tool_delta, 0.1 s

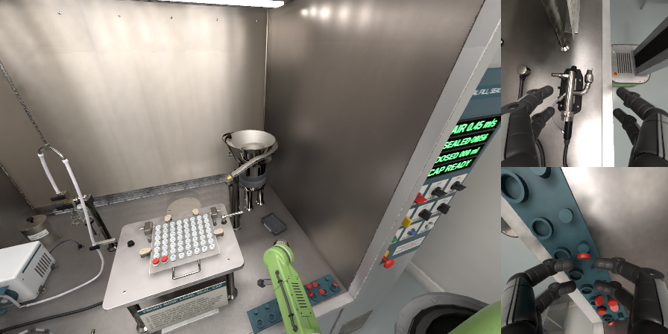R 140 810 382, 21 98 -1, 3 0 100, 24, tips 18 -20 130, 18 20 131, -18 20 131, -18 -20 131. L -538 681 166, 47 87 17, 35 0 -94, 94, tips 19 55 146, 18 -55 147, -18 -55 146, -18 55 146. Base. Head -21 31. Camera 837, 0 52 86, 100 0 0

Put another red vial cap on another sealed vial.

R500500507500500499501t500500500i500501500m500500500r500500500 L500500500500500500501t500500500i500500500m500499500r500500500 B500500500 E501500
